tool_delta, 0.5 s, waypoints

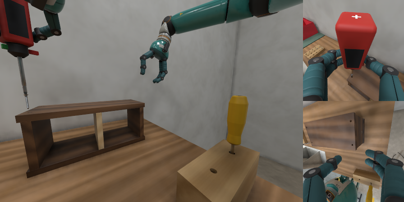R -5 -46 428, -35 91 -22, 76 42 50, 54, tips 0 -36 145, 12 35 147, -12 35 147. L -290 -119 236, -80 47 37, 43 0 90, 35, tips 0 26 145, 12 -26 146, -12 -26 146. Base. Camera 214, 0 14 99, 100 0 0

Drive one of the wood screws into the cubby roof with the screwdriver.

R500500500500500500501t500500500i500501500m500500500 L494500502500500500485t500465485i500531487m500530487 B500500500
